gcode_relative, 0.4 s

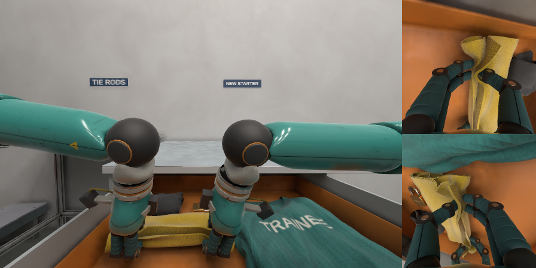R 448 -22 33, 29 20 -94, -96 1 -29, 4, tips 0 -24 145, 12 -3 144, -12 -3 145. L 445 141 34, 29 18 -94, 95 1 30, 3, tips 0 22 144, 12 1 144, -12 2 144. Base. Head 0 3. Camera 180 0 276, 100 0 -5, 0 -100 0

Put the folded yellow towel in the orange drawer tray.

T1 G91 G1 X-5.9 Y-1.1 Z0.7 A-0.3 B0.7 C-0.2 S30.2
T1 M100 (thumb) 0.0 -27.4 11.3
T1 M100 (index) 0.0 43.1 10.7
T1 M100 (middle) 0.0 42.9 12.0
T2 G91 G1 X-6.3 Y-1.1 Z0.8 A-0.3 B0.4 C-0.2 S32.2
T2 M100 (thumb) 0.0 28.3 12.3
T2 M100 (index) 0.0 -42.0 10.9
T2 M100 (middle) 0.0 -42.9 10.7
